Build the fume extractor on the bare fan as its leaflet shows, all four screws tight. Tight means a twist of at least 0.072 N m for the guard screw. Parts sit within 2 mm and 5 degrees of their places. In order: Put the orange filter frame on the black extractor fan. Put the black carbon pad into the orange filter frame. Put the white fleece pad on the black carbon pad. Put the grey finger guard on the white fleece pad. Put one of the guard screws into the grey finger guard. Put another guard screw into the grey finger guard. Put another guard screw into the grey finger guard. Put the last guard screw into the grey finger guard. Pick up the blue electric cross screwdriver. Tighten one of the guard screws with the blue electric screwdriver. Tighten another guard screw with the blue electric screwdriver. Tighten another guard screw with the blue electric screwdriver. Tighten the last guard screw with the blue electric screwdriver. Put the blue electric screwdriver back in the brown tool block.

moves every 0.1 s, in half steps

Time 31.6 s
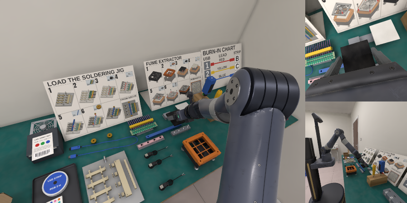C542 R548653393473581552588499547090e557542310

R551476413
R552478411
R553478409
R552482411
R551484413
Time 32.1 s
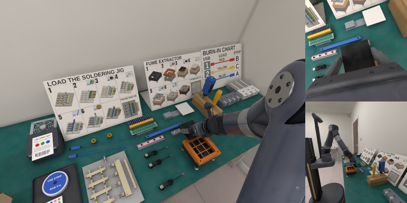C542 R563648369473581552588499547089e564530296

R552486411
R547492418
R536502439
R522510463
R509510484
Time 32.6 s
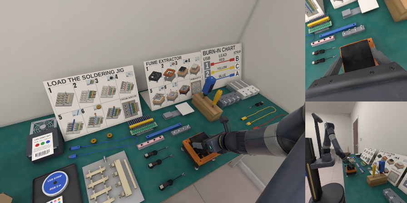C542 R572647353473581552588499547089e570525286

R502504494
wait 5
R499500502
hold
hold
hold
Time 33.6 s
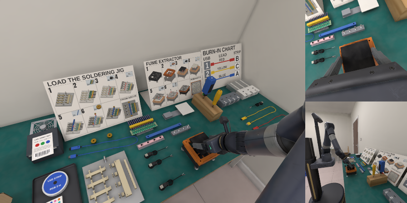C542 R572648353473581552588499547089e570526286

R503512497
R503524497
R503524497
R503518499
R501514498
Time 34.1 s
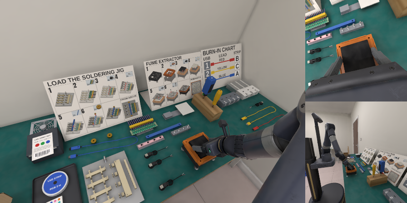C542 R573653353473581552588499547089e573529290

R500512500
hold
hold
hold
R499500497500500500514
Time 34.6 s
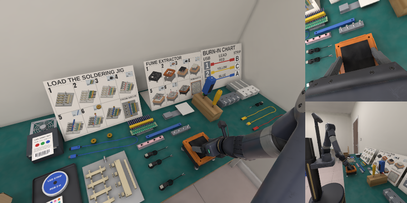C542 R573654353473581552588499547090e573530291

R499500497500500500508
hold
R500500500
hold
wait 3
R501478503
